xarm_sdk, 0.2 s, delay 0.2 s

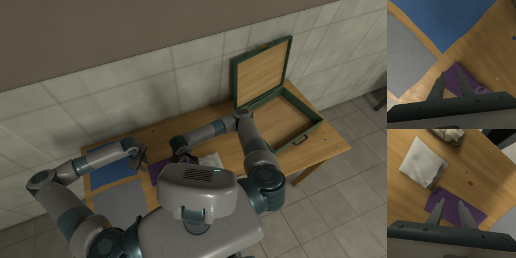R 428 -51 97, 4 0 -100, -46 89 -2, 43. L 503 148 98, 2 -4 -100, 81 -59 4, 36. Base. Camera -27 19 1168, 51 -17 -84, -37 -93 -4
right.set_servo_cartesian([428.1, -50.6, 97.2, -178.9, 2.2, -152.7])
right.set_gripper_position(285)
left.set_servo_cartesian([503.0, 148.5, 97.7, 177.8, 1.3, 53.7])
left.set_gripper_position(239)
base.move(0.0, 0.0, 0.0)

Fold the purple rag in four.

right.set_servo_cartesian([425.2, -33.3, 96.1, -179.6, 0.5, -162.8])
right.set_gripper_position(305)
left.set_servo_cartesian([526.2, 149.2, 96.8, 179.4, 0.3, 35.0])
left.set_gripper_position(259)
base.move(0.1, 0.1, 0.0)
